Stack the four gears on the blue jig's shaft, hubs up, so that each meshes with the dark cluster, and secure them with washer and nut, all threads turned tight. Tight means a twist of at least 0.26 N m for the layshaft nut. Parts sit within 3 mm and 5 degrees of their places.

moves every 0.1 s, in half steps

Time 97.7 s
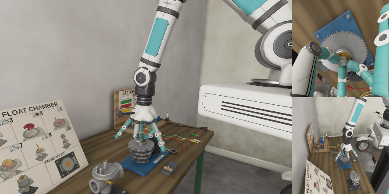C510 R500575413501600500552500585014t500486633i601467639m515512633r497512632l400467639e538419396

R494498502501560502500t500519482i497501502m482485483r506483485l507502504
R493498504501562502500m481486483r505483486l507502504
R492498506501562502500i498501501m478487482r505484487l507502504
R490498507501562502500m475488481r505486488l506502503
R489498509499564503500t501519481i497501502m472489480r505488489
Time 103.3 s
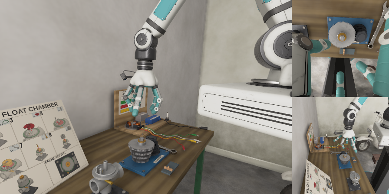C510 R499543412500600500600500510070t500457646i611464631m525535645r475535645l387463629e561403385

done
